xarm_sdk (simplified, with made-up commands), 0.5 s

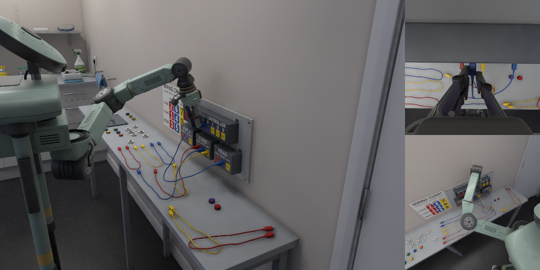R 734 96 256, 27 3 -96, 10 -100 0, 14. Base. Camera 212 -1123 678, 39 86 -34, 91 -41 1
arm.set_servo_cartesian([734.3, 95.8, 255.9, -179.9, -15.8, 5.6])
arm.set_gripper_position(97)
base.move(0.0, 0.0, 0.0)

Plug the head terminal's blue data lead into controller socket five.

arm.set_servo_cartesian([732.7, 95.6, 256.2, -179.9, -15.2, 5.7])
arm.set_gripper_position(198)
base.move(-0.4, 0.0, 0.0)
